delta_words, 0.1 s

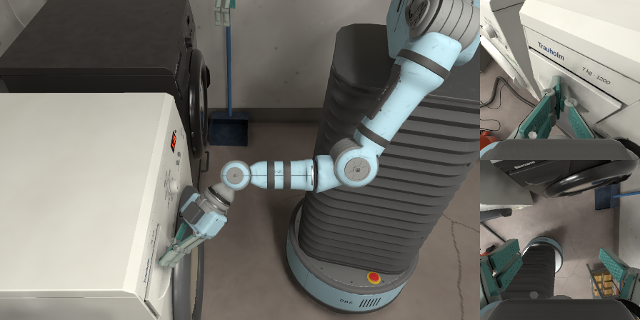R -38 543 1174, 0 100 0, 23 0 97, 120. L -151 724 414, -63 58 -52, -64 0 77, 0. Camera 785, 0 71 70, 100 0 0

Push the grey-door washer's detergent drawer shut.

R left 1 down 1 away 1 tipaway 0 L right 23 down 4 away 35 tipaway 1 cw 7
